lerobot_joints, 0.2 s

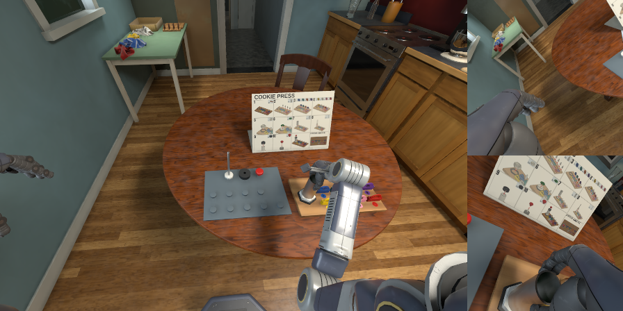R joints 7 17 18 99 1 -78 -10, 503 -351 880, 2 0 -100, 96 -28 1, 40, tips 15 19 124, 24 74 125, 6 74 125, -10 41 57, -22 41 52. L joints 96 77 -40 122 91 -104 19, 322 369 1163, 0 0 -100, -100 0 0, 96, tips 15 12 123, 21 -106 124, 4 -106 125, -13 -107 122, -28 -104 102. Torso joints 611. Base. Camera 112 -5 1472, 68 -6 -73, -8 -100 0
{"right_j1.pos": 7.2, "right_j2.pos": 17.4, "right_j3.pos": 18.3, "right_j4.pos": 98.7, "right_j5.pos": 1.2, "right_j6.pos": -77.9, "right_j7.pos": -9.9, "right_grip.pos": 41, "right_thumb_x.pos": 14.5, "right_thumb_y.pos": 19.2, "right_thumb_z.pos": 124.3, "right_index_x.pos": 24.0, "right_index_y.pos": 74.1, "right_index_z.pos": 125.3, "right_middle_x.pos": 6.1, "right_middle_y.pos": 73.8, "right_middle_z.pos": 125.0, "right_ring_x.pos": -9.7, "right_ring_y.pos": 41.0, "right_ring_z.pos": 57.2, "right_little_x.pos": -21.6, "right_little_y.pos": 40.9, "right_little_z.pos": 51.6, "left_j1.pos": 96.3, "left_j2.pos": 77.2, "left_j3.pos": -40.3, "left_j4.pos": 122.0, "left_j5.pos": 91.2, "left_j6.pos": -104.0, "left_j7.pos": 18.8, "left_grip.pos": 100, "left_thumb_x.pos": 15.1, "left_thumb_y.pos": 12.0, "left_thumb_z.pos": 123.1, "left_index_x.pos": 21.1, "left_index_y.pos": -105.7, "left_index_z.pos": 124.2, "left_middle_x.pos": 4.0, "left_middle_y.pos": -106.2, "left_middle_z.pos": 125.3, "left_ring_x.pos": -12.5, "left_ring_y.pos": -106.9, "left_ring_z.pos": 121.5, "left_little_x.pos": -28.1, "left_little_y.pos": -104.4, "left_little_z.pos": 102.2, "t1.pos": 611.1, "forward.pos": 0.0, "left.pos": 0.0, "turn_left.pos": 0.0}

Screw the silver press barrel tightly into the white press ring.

{"right_j1.pos": -0.7, "right_j2.pos": 17.9, "right_j3.pos": 16.7, "right_j4.pos": 97.9, "right_j5.pos": -20.4, "right_j6.pos": -79.7, "right_j7.pos": 21.9, "right_grip.pos": 26, "right_thumb_x.pos": 17.9, "right_thumb_y.pos": 53.1, "right_thumb_z.pos": 113.2, "right_index_x.pos": 22.1, "right_index_y.pos": 55.5, "right_index_z.pos": 120.5, "right_middle_x.pos": 5.8, "right_middle_y.pos": 56.0, "right_middle_z.pos": 119.2, "right_ring_x.pos": -9.7, "right_ring_y.pos": 41.0, "right_ring_z.pos": 57.2, "right_little_x.pos": -21.0, "right_little_y.pos": 40.4, "right_little_z.pos": 51.8, "left_j1.pos": 96.3, "left_j2.pos": 77.2, "left_j3.pos": -40.4, "left_j4.pos": 122.0, "left_j5.pos": 91.2, "left_j6.pos": -104.0, "left_j7.pos": 18.8, "left_grip.pos": 100, "left_thumb_x.pos": 15.1, "left_thumb_y.pos": 12.0, "left_thumb_z.pos": 123.1, "left_index_x.pos": 21.1, "left_index_y.pos": -105.7, "left_index_z.pos": 124.2, "left_middle_x.pos": 4.0, "left_middle_y.pos": -106.2, "left_middle_z.pos": 125.3, "left_ring_x.pos": -12.5, "left_ring_y.pos": -106.9, "left_ring_z.pos": 121.5, "left_little_x.pos": -28.1, "left_little_y.pos": -104.4, "left_little_z.pos": 102.2, "t1.pos": 611.0, "forward.pos": 0.0, "left.pos": 0.0, "turn_left.pos": 0.0}
